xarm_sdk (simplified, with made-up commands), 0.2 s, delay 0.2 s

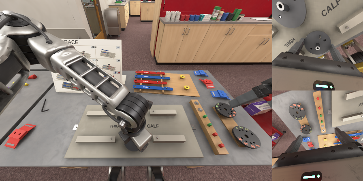R 275 -351 207, 22 0 -97, 0 100 0, 110. L 226 8 42, 0 0 -100, -76 -65 1, 85. Base. Head 0 47. Camera 120 0 428, 68 0 -73, 0 -100 0
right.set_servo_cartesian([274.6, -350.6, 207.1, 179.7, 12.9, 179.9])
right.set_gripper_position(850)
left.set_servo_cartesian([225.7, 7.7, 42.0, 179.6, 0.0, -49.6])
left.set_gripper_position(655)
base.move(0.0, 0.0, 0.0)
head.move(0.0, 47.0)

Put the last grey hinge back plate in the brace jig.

left.set_servo_cartesian([225.7, 7.8, 37.2, 179.7, 0.0, -49.6])
left.set_gripper_position(578)
base.move(-0.2, 0.0, 0.0)
